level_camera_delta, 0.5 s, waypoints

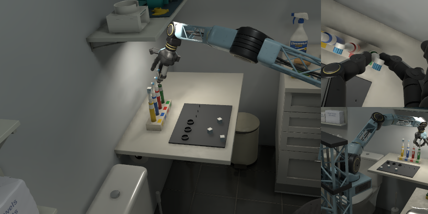R -98 773 1549, -43 90 3, -7 -7 99, 10, tips 0 -16 175, 30 95 176, 0 17 177, -30 97 176. Base. Camera 1800, -6 52 85, 99 12 0

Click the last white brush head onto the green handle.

R500508500500500500490t500524487i500500500m500460478r500500500 B500500500
